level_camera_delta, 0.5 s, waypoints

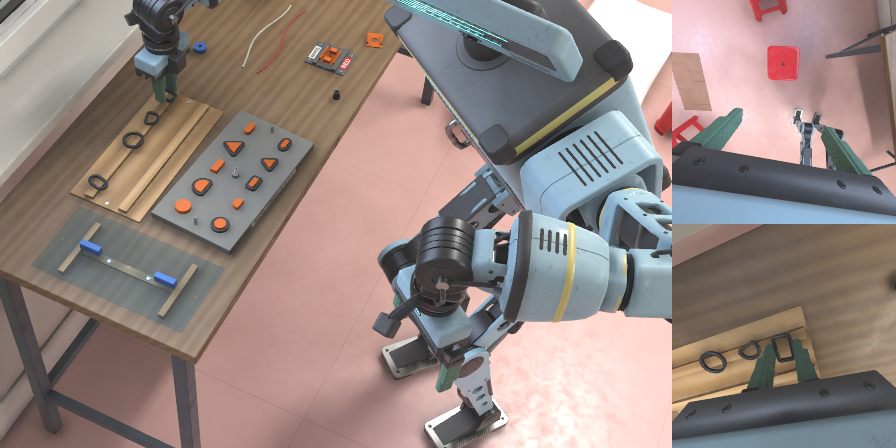R -238 1410 1437, 0 100 0, 51 0 86, 25. L 197 1149 707, 0 100 0, -44 0 90, 110. Base. Camera 1456, 5 78 62, 100 -7 0

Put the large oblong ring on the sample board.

R534459447500558500493 L500500500 B500500500
